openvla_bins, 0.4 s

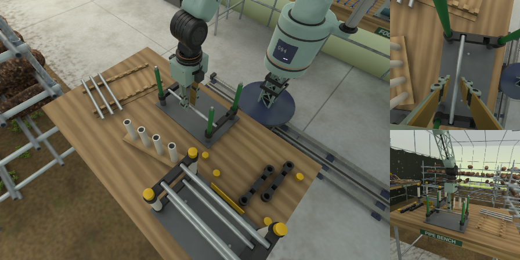R -24 -119 870, -2 53 85, 69 -61 39, 34. Camera 777, 1 -53 -85

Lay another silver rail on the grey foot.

56 130 105 124 129 135 49
